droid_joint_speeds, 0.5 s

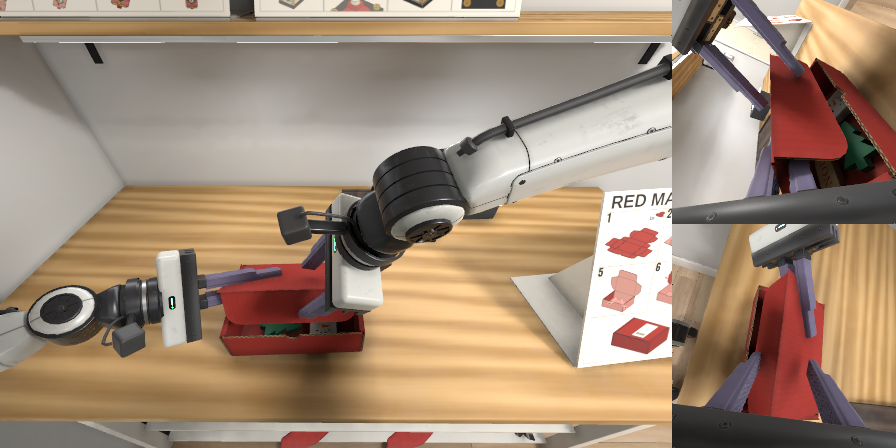R joints 120 22 -115 122 87 -43 8, 397 41 141, 26 41 -87, 96 1 29, 67. L joints 27 72 -52 123 127 -17 -126, 435 109 112, 44 -85 -29, -58 -1 -82, 10. Torso joints 397. Base. Head 0 42. Camera 154 0 493, 74 0 -67, 0 -100 0

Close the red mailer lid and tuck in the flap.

[-0.08, -0.04, -0.08, 0.06, -0.26, 0.05, 0.21, 0.48, -0.68, -0.19, 0.54, -0.03, 0.25, 0.02, -0.87, 1.00, -0.001, 0.000, 0.000, 0.000, 0.00, 0.00]
